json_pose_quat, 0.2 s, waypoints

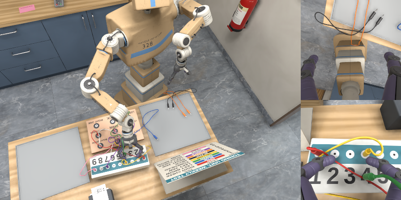R 546 -554 94, 56 -32 -76, -48 -88 2, 55, tips 0 -36 135, 0 35 135. L 347 -19 188, 0 0 -100, 0 -100 0, 126, tips 0 75 146, 0 -74 147. Base. Camera 806 -690 1310, -34 33 -88, 65 76 3
{"right": {"position": [0.546, -0.554, 0.094], "rotation": [0.096, 0.911, -0.226, 0.332], "gripper": 0.055, "thumb": [0.000, -0.036, 0.135], "index": [0.000, 0.035, 0.135]}, "left": {"position": [0.347, -0.019, 0.188], "rotation": [0.000, -1.000, 0.000, 0.000], "gripper": 0.126, "thumb": [0.000, 0.075, 0.146], "index": [0.000, -0.074, 0.147]}, "base": [0.000, 0.000, 0.000]}

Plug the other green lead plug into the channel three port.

{"right": {"position": [0.546, -0.554, 0.097], "rotation": [0.087, 0.926, -0.228, 0.288], "index": [0.000, 0.036, 0.135]}}
